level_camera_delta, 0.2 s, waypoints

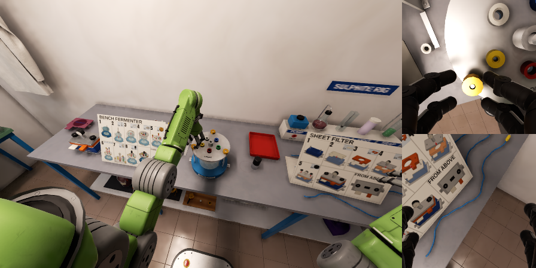R 679 453 172, 53 82 22, 39 0 -92, 126, tips 18 -74 147, 18 74 147, -18 74 147, -18 -74 147. L -42 542 482, 0 100 1, 85 1 -53, 30, tips 18 23 147, 18 -23 147, -18 -23 147, -18 24 146. Base. Camera 1572, 0 70 71, 100 0 0

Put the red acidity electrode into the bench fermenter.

R500500500500500500500t500500500i500500500m500500500r500500500 L476459529508482502502t500501500i500499500m500499500r500501500 B500500500
